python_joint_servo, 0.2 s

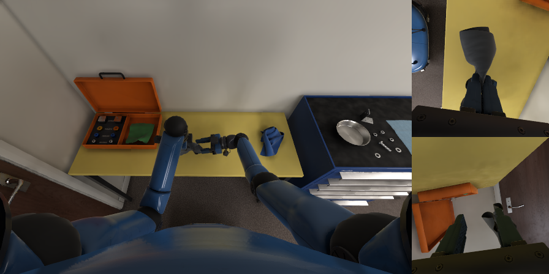R joints -5 25 42 77 -79 -112, 542 40 104, 0 96 -27, -100 0 0, 50. L joints -18 8 113 -4 -108 -74, 496 101 202, 25 0 -97, 97 0 25, 7. Torso joints 774. Base. Head 0 57. Camera 100 0 887, 54 0 -84, 0 -100 0
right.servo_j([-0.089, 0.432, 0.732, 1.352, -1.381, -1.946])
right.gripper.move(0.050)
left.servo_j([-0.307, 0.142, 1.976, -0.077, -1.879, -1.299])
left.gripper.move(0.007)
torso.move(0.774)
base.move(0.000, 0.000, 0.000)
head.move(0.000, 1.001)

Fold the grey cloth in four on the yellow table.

right.servo_j([-0.102, 0.412, 0.758, 1.356, -1.372, -1.937])
left.servo_j([-0.307, 0.143, 1.975, -0.077, -1.880, -1.299])
left.gripper.move(0.000)
